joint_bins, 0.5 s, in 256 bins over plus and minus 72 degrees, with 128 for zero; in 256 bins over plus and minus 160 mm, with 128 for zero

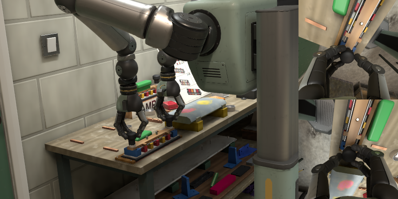R joints 100 30 -112 128 -71 -4 167, 387 -116 96, 1 1 -100, 95 32 1, 34, tips 0 -24 144, 23 16 145, 0 28 147, -23 13 144. L joints 116 22 -131 128 -51 1 -151, 387 116 96, 0 0 -100, -94 -35 0, 34, tips 0 24 145, 23 -15 144, 0 -28 147, -23 -16 145. Torso joints 789. Base. Camera -568 1221 585, 60 -76 -25, -79 -60 -6

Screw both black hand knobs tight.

130 127 125 127 131 129 100 101 128 119 128 128 138 129 128 133 128 128 139 130 126 130 130 127 125 128 154 100 128 137 128 128 118 130 128 122 128 128 118 129 129 128 128 128
